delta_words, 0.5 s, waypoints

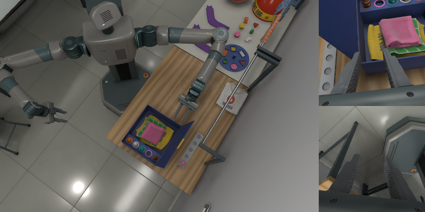R -619 1473 381, 34 94 6, -17 0 98, 51. L 141 1407 351, -39 70 -60, -84 0 55, 44. Base. Camera 1586, 1 95 30, 100 -1 0

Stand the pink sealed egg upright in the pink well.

R right 0 tipaway 0 L right 114 down 30 near 25 tipaway 0 open 3 B500500500
